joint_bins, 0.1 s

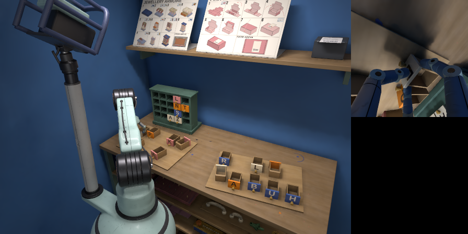R joints -49 60 61 -29 46 72, 504 495 45, 36 -2 -93, 93 -7 36, 35, tips 0 -9 141, 32 13 146, -30 12 146. Torso joints 307. Base. Camera -458 -532 871, 71 52 -47, 56 -82 -6

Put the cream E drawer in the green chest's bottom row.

128 128 128 128 128 128 35 128 128 128 128 128 128 128 128 128 128 128 128 128
